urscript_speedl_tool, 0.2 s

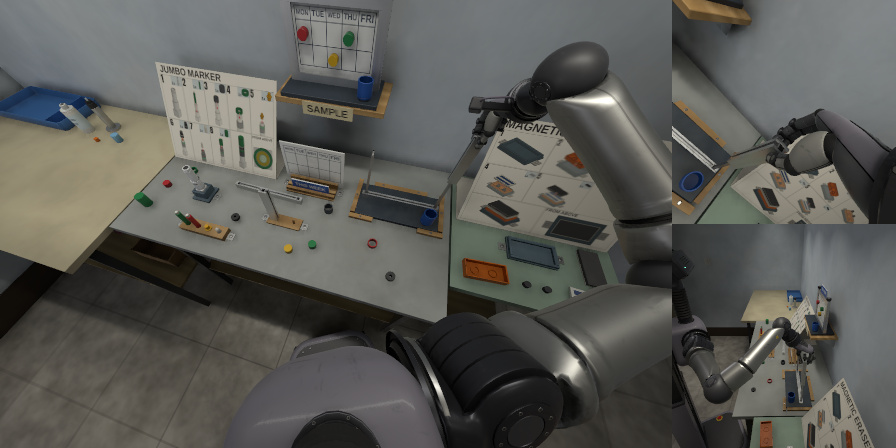R 311 324 408, 1 100 1, 28 -1 96, 12, tips 13 27 105, 20 51 106, 6 52 105, -8 35 49. Base. Head -12 59. Camera 1409, 0 86 52, 100 0 0

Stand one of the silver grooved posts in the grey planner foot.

speedl(in_tool([0.000, 0.000, 0.135, 0.00, 0.00, 0.00]), a=5)
rq_move(255)
set_thumb([0.000, 0.000, 0.000])
set_index([0.000, 0.000, 0.000])
set_middle([0.000, 0.000, 0.000])
set_ring([0.000, 0.000, 0.000])
set_base([0.000, 0.000, 0.00])
set_head([0.00, 0.00])
